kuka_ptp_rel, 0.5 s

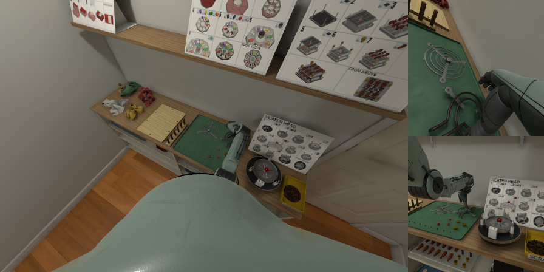R joints 31 25 62 22 -54 -47, 682 -279 928, 6 -12 -99, 99 10 4, 115, tips 19 -26 139, 27 139 141, 5 139 142, -16 138 138. Torso joints 839. Base. Camera 101 -7 1807, 56 -5 -83, -10 -100 0

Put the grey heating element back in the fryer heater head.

PTP_REL {A1 0.07, A2 1.17, A3 -7.08, A4 2.00, A5 5.39, A6 -3.14}
SET_thumb({thumb_x 0.1, thumb_y -3.1, thumb_z -1.7})
SET_index({index_x -0.1, index_y -3.1, index_z 3.6})
SET_middle({middle_x 0.1, middle_y -3.9, middle_z 3.2})
SET_ring({ring_x -0.1, ring_y -1.4, ring_z 1.4})
